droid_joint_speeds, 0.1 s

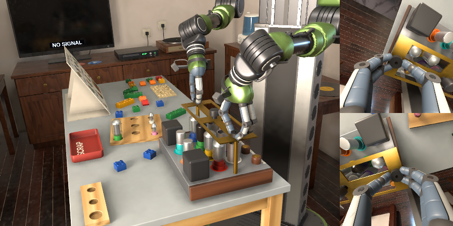R joints -7 -32 121 25 -58 137, 307 -153 180, -1 -1 -100, -74 -67 1, 17, tips 0 -18 145, 12 16 146, -12 16 146. L joints -10 6 89 40 -97 88, 473 80 180, 0 1 -100, -28 -96 -1, 17, tips 0 19 144, 12 -17 147, -12 -14 146. Torso joints 824. Base. Camera 1205 448 570, -72 -58 -38, -61 79 -6

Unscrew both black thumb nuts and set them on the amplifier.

[0.26, 0.42, -0.25, 0.41, -1.64, -1.78, 0.99, 0.000, 0.000, 0.000, 0.000, 0.000, 0.000, 0.000, 0.000, 0.000, -0.14, -0.37, 0.41, -0.56, 1.31, 1.83, 0.98, 0.000, 0.021, 0.010, 0.000, -0.019, 0.010, 0.000, -0.019, 0.010, 0.000, 0.000, 0.000, 0.00]
